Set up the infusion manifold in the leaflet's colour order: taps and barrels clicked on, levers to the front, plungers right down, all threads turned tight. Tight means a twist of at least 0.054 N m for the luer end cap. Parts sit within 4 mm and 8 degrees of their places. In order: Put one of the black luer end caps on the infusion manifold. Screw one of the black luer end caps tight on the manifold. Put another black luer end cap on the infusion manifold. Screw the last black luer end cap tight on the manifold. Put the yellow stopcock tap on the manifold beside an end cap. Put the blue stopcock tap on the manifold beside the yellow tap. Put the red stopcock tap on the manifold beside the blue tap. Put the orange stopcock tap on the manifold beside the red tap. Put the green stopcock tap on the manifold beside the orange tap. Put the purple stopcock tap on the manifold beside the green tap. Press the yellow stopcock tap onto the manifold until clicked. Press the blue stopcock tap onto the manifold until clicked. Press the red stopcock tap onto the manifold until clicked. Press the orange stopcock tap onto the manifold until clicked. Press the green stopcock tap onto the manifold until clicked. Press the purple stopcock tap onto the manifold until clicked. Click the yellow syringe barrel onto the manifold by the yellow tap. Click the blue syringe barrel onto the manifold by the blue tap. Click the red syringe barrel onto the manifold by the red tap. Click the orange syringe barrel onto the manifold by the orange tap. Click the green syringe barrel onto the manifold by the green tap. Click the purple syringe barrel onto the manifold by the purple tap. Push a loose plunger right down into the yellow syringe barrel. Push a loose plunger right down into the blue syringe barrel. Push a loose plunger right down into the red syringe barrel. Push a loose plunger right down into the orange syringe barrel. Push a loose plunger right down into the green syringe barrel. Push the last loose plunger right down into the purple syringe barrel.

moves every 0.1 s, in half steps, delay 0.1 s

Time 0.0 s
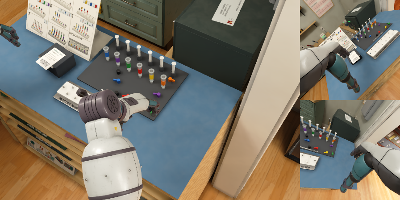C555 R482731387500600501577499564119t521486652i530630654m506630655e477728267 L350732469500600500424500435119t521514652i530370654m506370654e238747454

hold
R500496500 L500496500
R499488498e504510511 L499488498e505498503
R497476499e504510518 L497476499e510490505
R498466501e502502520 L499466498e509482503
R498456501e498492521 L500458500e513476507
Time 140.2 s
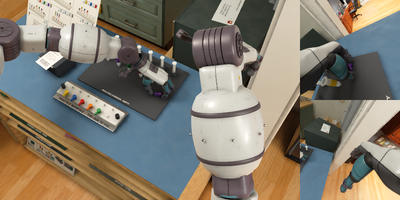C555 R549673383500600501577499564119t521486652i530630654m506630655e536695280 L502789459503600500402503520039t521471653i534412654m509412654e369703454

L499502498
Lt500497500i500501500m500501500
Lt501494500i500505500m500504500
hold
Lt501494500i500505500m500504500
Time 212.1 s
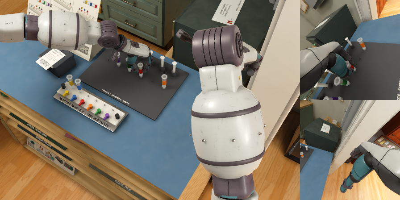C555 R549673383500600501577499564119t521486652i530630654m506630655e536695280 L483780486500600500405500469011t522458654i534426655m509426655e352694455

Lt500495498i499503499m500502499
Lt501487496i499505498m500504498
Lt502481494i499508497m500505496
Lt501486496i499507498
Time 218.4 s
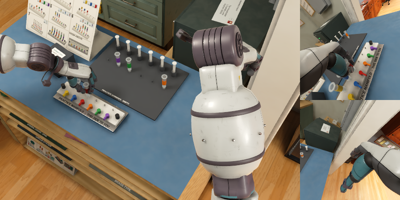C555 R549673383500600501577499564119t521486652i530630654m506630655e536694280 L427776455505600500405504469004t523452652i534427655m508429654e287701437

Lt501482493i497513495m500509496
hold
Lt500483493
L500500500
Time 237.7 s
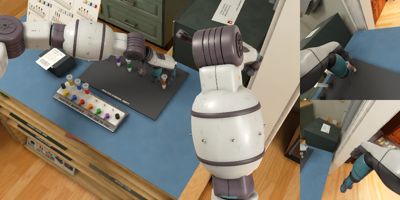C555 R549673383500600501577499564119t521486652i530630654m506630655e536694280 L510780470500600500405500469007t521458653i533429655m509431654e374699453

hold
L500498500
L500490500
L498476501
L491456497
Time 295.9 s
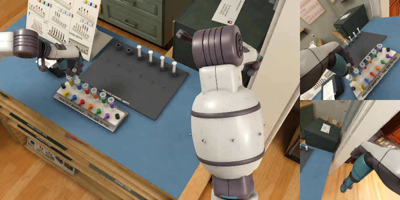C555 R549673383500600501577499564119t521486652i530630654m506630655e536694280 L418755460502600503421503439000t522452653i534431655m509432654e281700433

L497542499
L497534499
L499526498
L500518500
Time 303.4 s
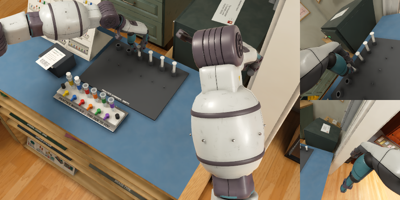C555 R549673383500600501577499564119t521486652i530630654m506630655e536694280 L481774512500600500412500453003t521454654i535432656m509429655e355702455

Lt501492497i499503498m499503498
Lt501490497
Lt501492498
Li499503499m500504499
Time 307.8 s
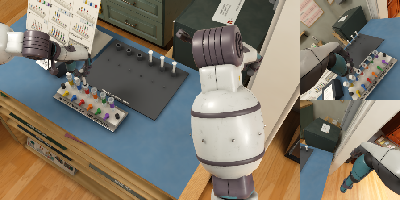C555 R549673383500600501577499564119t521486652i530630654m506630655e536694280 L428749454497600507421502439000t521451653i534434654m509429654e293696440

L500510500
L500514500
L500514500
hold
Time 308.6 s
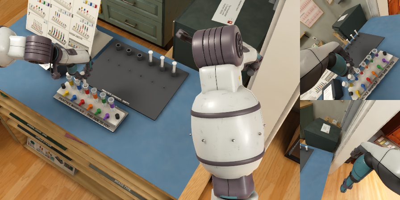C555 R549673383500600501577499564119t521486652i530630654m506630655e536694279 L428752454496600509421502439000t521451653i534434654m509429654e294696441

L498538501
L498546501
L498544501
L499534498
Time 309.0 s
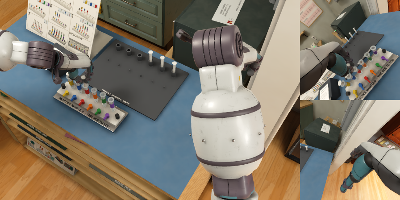C555 R549673383500600501577499564119t521486652i530630654m506630655e536694279 L427760454496600509421502439000t521451653i534434654m509429654e294698441

L500524500
L500518500
hold
L500502500
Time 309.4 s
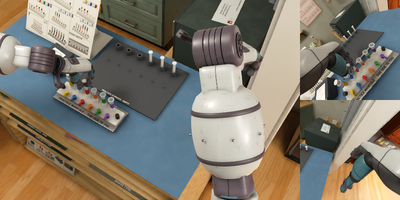C555 R549673383500600501577499564119t521486652i530630654m506630655e536694279 L427764454496600509421502439000t521451653i534434654m509429654e294699441

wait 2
Lt500496499i500501500m499503499
Lt499500500i500501500m500501500
Lt500501500i500499500m500499500
hold
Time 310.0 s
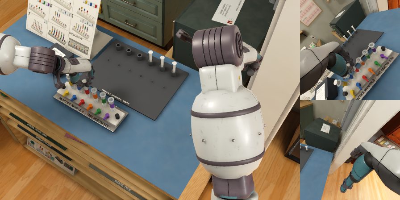C555 R549673383500600501577499564119t521486652i530630654m506630655e536694279 L427764454496600509421502439000t521452653i534433654m509429655e294699441

Lt500501500i500498500m500499500
Li500498500m500499500
Lt500505500i500494500m500495500
Lt500509500i500488500m500490499
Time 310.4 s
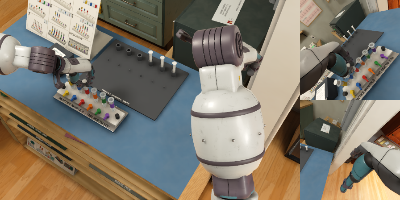C555 R549673383500600501577499564119t521486652i530630654m506630655e536694279 L427764454496600509421502439004t521453653i534432654m509427655e294699441

Lt500512500i500485500m500488499
Lt500510500i500490500m500492500
Lm500498500
hold
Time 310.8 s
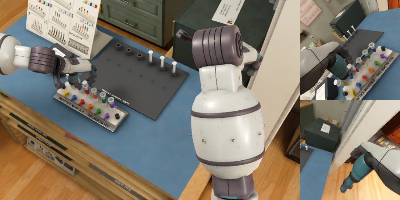C555 R549673383500600501577499564119t521486652i530630654m506630655e536694279 L427764454496600509421502439027t521464653i534418654m509416654e294699441

hold
hold
L500494500e503492501
L500482500
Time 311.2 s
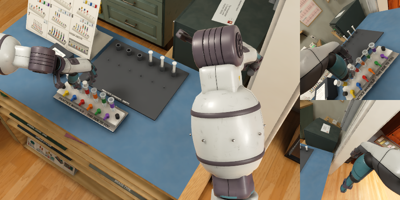C555 R549673383500600501577499564119t521486652i530630654m506630655e536694279 L427764454496600509421502439030t521467653i534417654m509416654e294699441

L506466505
L516454512500502500500
L536450528498504501500
L561456548498504501500
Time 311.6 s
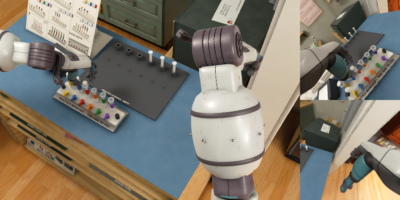C555 R549673383500600501577499564119t521486652i530630654m506630655e536694280 L429758455496600509421502439030t521467653i534417654m509417654e295697441

L583466562497506499500e575474533
L591478568496506499500e582474533
L591486570495506497500e585478530
L591492570497506497500e586484527
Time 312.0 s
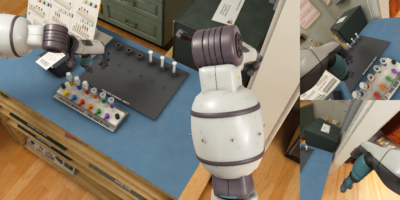C555 R549673383500600501577499564119t521486652i530630654m506630655e536694280 L443751466496600507418501442030t521467653i534417654m509417654e308692447

L592498572499508496500e589490524
L592500572499508496500e593492521
L592508572497506497500e596494518
L591514570497506499500
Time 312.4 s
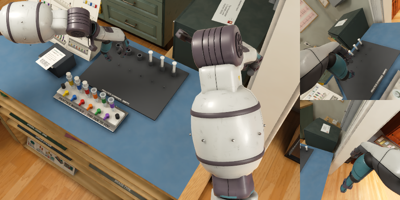C555 R549673383501600501577499564119t521486652i530630654m506630655e536694280 L462750480498600504416500446030t521467653i534417654m509417654e327690452

L591522570499506498500
L589528570499508496500
L584534566499506496500e595518503
L573544557499506496500e586522500
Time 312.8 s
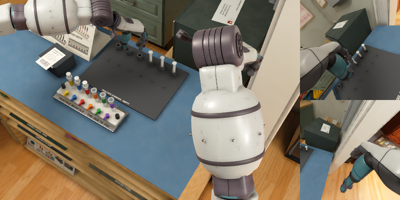C555 R549673383500600501577499564119t521486652i530630654m506630655e536694280 L480753494498600501413499451030t521467653i534417654m509417654e347691455

L553548542e569522499
L529548526
L512538513
L501528504
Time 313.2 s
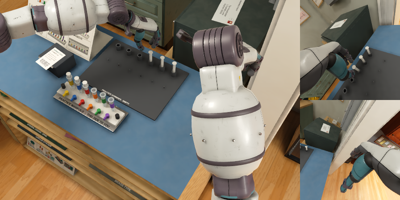C555 R550673383500600501577499564119t521486652i530630654m506630655e536694280 L492762503499600500412499453030t521467653i534417654m509417654e362695455

L498518501
L497510499
L500506500
hold
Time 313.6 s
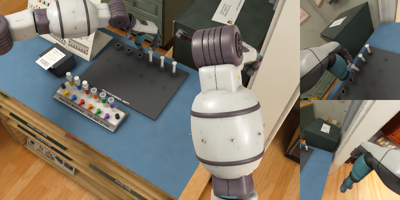C555 R549673383500600501577499564119t521486652i530630654m506630655e536694280 L492766504500600501412500453030t521467653i534417654m509417654e362697455

hold
hold
L504506499
L508516499498502501500
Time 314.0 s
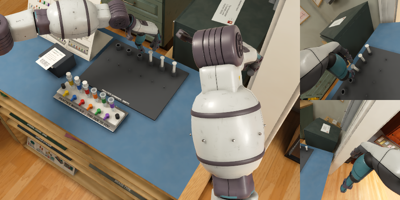C555 R549673383500600501577499564119t521486652i530630654m506630655e536694280 L492766504500600501412500453030t521467653i534417654m509417654e362697455

L512528498
L511536501
L506534500
L502524499
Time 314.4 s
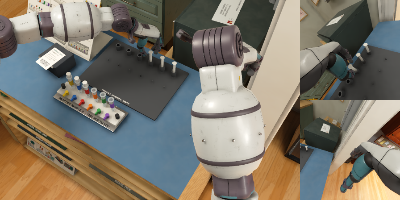C555 R549673383500600501577499564119t521486652i530630654m506630655e536694280 L494772504499600500411499454030t521467653i534417654m509417654e365700454

Le502496499
hold
L500500500
Lt500499500m500501500
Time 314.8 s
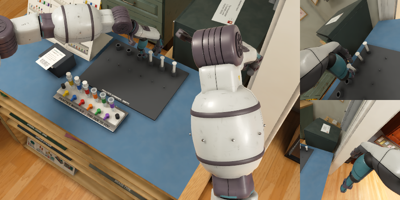C555 R549673383500600501577499564119t521486652i530630654m506630655e536694280 L494774504500600500411500454030t521467653i534417654m509417654e366700454

Lt500496500i500504500m500504500
hold
L500498500t500496500m500504500
Lt500497500i500504500m500504500
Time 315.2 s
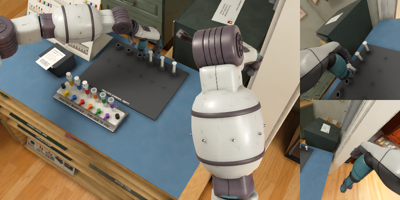C555 R549673383500600501577499564119t521486652i530630654m506630655e536694280 L495774504500600500411500454023t521463653i534420654m509420654e366700454

Lt500497500m500504500
Lt500497500i500504500m500504500
Lt500497500i500504500m500504500
Lt500497500i500504500m500504500
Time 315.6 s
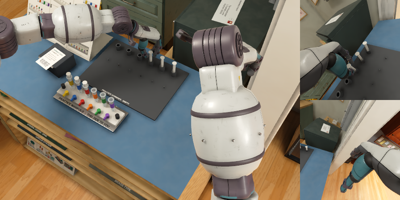C555 R549673383500600501577499564119t521486652i530630654m506630655e536694280 L495774504500600500411500454015t522460653i534424654m509425654e366700454

Lt500497500i500504500m500504500
Lt500496500i500504500m500504500
Li500504500m500504500
Lt500496500i500504500m500504500
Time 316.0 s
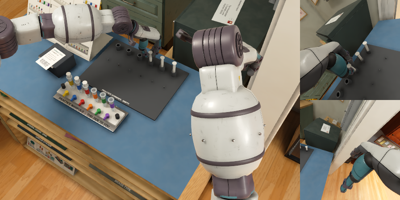C555 R549673383500600501577499564119t521486652i530630654m506630655e536694280 L495774504500600500411500454007t522456653i534429654m509429654e366700454

Lt500501500i500505500m500505500
Lt500498500i499500500m500500499
Lt500494498i499501499m500501499
Lt501489497i499501499m499501499
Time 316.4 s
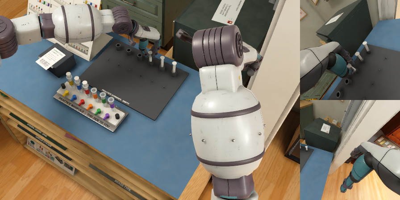C555 R549673383500600501577499564119t521486652i530630654m506630655e536694280 L495774504500600500411500454005t522457654i534431655m509432654e366700454

Li499503499m499503499
Li499505498m500504498
Lm500504498
hold
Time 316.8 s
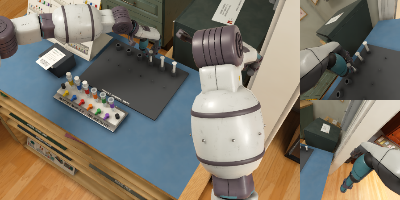C555 R549673383500600501577499564119t521486652i530630654m506630655e536694280 L495774504500600500411500454000t522452652i534431654m509432654e366700454

hold
Lt500495498i499504499
Lm500503499
L500498500
L500490500
L500476500
L500452500
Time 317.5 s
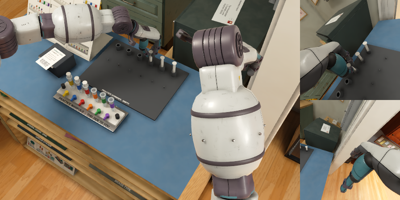C555 R549673383500600501577499564119t521486652i530630654m506630655e536694280 L495774504500600500411500454000t522453652i534432654m509433653e366700454

L497432497
L485420486500498500500e471462501
L470418472e454456502
L450424455500496500500
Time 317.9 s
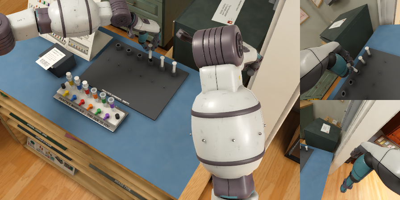C555 R549673383500600501577499564119t521486652i530630654m506630655e536694280 L494762503500600500412500453000t522452652i534432654m509433654e363695455

L438438442500494500500
L427454435498494501500
L425464429498494501500t499494498e410482495
L423474428498494501500e413482492
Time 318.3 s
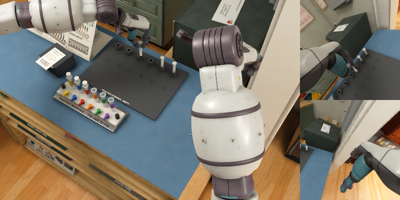C555 R549673383500600501577499564119t521486652i530630654m506630655e536694280 L482748492501600501413501450000t522452652i534432654m509433654e347689455

L422478426498494501500
L421484424498494501500
L419492423497492503500
L419494425497492503500
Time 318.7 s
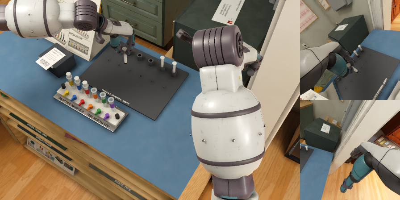C555 R549673383500600501577499564119t521486652i530630654m506630655e536694279 L467744477501600501416501446000t522452652i533432654m509433654e329687453

L419496425498494501500e424504480
L419502425498494501500
L421504424498494501500
L428508433499494503500
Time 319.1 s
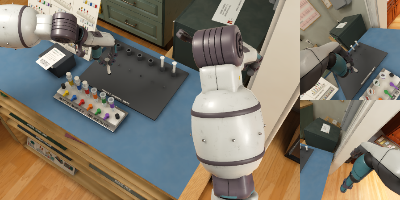C555 R549673383500600501577499564119t521486652i530630654m506630655e536694280 L450743462501600501418501442000t522452652i533432654m509433654e313689449

L440510443499494503500
L458514461
L473516475
L488518487
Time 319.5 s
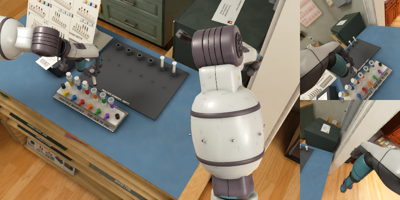C555 R549673383500600501577499564119t521486652i530630654m506630655e536694280 L438744450501600501421501439000t522452652i533432654m509433654e301693445

L496516495
L500512500498500501500
L501506502
L500504500
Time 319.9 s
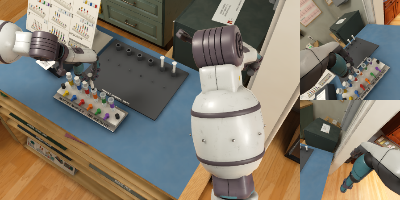C555 R549673383500600501577499564119t521486652i530630654m506630655e536694280 L437747448500600500421500439000t522452652i533432654m509433654e300694444

hold
hold
Lt499495499
hold
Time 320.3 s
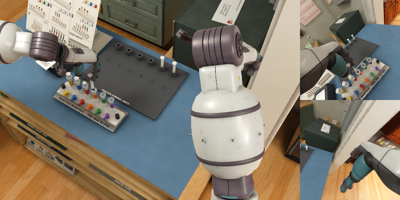C555 R549673383500600501577499564119t521486652i530630654m506630655e536694280 L436748448500600500421500439000t522452652i533432654m509433654e300694444

L500502500502500499500
L499504498504500499500
L499508498506500498500
L499512498
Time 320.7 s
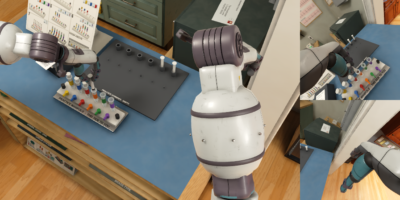C555 R549673383500600501577499564119t521486652i530630654m506630655e536694280 L437748448501600501421501439000t521453652i533432654m509433654e300694444

L499516498504500499500
L500516500502500499500
L500514500
hold
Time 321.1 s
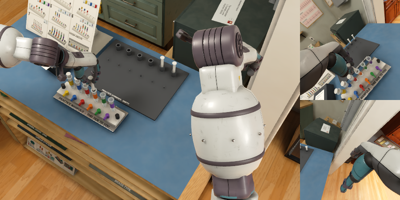C555 R549673383500600501577499564119t521486652i530630654m506630655e536694280 L436751448501600503421503439000t521452652i533432654m509433654e300695444

hold
hold
L500508500
L500520500
L500538500e503500501
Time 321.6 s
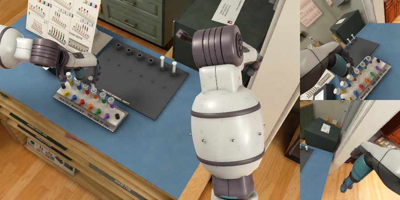C555 R549673383500600501577499564119t521486652i530630654m506630655e536694280 L436752448501600504421503439000t521452652i533432654m509433654e300695444

L500546500
L500544500
L499534498
L499524498
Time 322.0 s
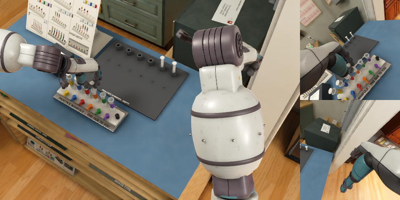C555 R549673383500600501577499564119t521486652i530630654m506630655e536694280 L437760448501600503421503439000t521452652i533432654m509433654e300696444

L500516500
L500510500
hold
hold
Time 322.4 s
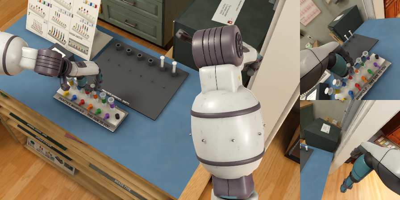C555 R549673383500600501577499564119t521486652i530630654m506630655e536694280 L437764448501600504421503439000t521453652i533432654m509433654e300697444

hold
Lt499497499i500502499m500501499
Lt500499500i500501500m500501500
Lt500501500i500499500m500499500
Lt500501500
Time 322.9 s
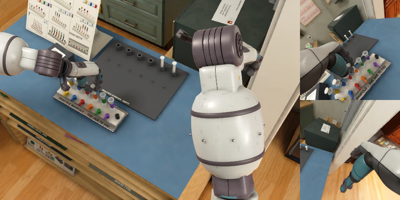C555 R549673383500600501577499564119t521486652i530630654m506630655e536694280 L436764448501600504421503439000t521453653i534432654m509432654e300697444

Lt500501500i500499500m500499500
Lt500502500i500498500m500498500
Lt500505500i500494500m500493500
Lt500509500i500489499m500487500
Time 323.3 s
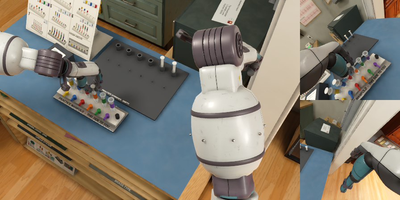C555 R549673383500600501577499564119t521486652i530630654m506630655e536694280 L436764448501600503421503439003t521454653i534430654m509431654e300697444

Lt500512501i500487500m500486501
Lt500509501i500491501m500491501
Li500496501
hold
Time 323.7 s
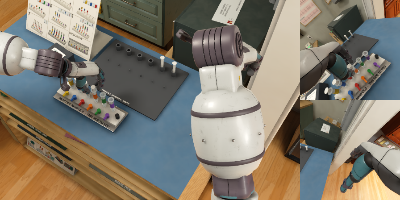C555 R549673383500600501577499564119t521486652i530630654m506630655e536694280 L436764448501600503421503439028t521465653i534417654m509417654e300697444

hold
hold
hold
hold
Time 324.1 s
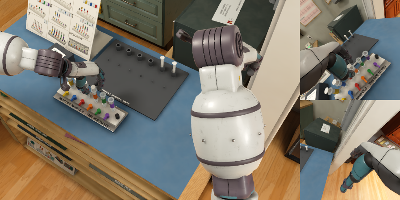C555 R549673383500600501577499564119t521486652i530630654m506630655e536694280 L436764448501600503421503439030t521467654i534416655m509417655e300697444

L500494500
L500482500
L506466505
L519450513
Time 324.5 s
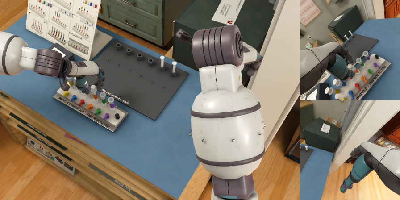C555 R549673383500600501577499564119t521486652i530630654m506630655e536694280 L436763448501600503421503439030t521467654i534416655m509417655e300697444

L541448529500502500500
L567456546498504501500e562472524
L587468556498506501500
L596476564500508500500
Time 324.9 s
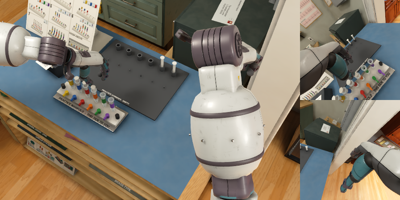C555 R549673383501600501577499564119t521486652i530630654m506630655e536694280 L444753453501600503420503440030t521467654i534416655m509417655e307693447

L598484565500508500500
L596492566500506500500e595484522
L596496566500506500500e596482518
L596502566500506500500e595488514
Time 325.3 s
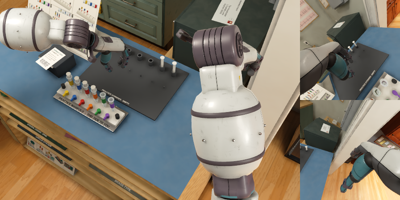C555 R549673383500600501577499564119t521486652i530630654m506630655e536695280 L463750466501600501417501444030t521467654i534416655m509417655e326689452

L599508567500508500500e598496511
L597518568500508500500e601504508
L597520568501506497500e600510504
L596524566501506497500e602512499
